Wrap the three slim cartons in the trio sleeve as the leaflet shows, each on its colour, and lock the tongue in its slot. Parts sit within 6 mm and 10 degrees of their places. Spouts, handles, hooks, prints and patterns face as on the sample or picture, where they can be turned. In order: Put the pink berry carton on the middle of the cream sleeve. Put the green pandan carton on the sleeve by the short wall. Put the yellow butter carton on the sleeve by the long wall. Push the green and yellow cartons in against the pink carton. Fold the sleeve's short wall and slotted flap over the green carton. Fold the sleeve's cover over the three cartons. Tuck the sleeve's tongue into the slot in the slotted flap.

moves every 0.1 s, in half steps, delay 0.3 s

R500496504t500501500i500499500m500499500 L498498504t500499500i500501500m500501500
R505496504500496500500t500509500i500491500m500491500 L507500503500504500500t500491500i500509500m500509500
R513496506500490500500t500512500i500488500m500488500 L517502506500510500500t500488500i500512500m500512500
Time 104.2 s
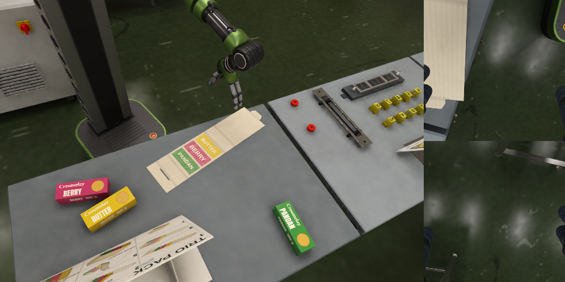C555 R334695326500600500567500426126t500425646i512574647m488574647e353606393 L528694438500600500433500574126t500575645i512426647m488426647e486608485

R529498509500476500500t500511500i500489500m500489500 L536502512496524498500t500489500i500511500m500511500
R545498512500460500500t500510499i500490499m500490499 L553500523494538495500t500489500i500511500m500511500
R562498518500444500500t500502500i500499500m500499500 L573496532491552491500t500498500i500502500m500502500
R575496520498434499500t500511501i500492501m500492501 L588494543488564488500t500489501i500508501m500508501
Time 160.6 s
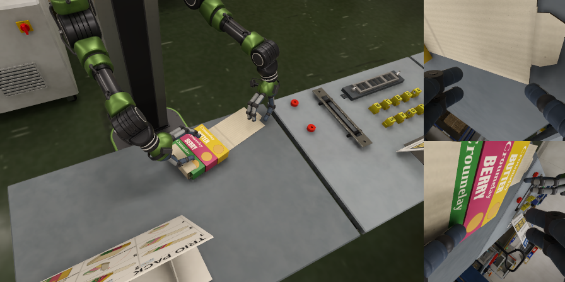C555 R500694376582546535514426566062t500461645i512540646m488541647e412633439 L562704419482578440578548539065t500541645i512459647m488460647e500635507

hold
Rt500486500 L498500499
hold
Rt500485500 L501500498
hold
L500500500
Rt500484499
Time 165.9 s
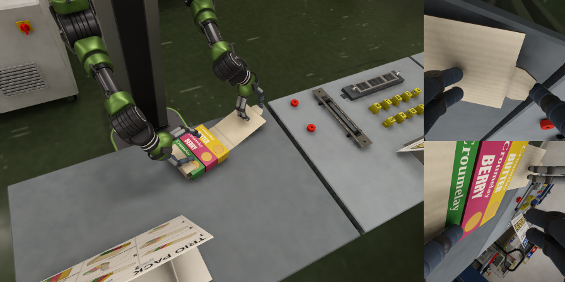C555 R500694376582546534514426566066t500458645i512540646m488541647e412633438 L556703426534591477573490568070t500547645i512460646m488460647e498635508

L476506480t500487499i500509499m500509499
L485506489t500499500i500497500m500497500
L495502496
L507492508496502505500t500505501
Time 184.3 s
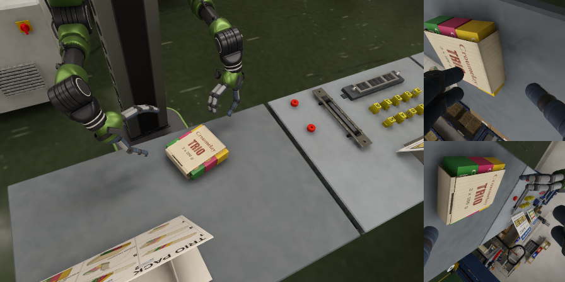C555 R467673374580552530519430568120t500431645i512568647m488568646e403635452 L525690414475573436577555533065t500542645i512460647m488460646e492634523

hold
hold
hold
hold
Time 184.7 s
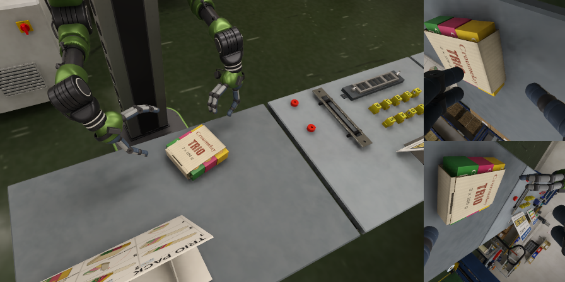C555 R467673374580552530519430568120t500431645i512568647m488568646e403635452 L525690414475573436577555533065t500542645i512460647m488460646e492634523

done
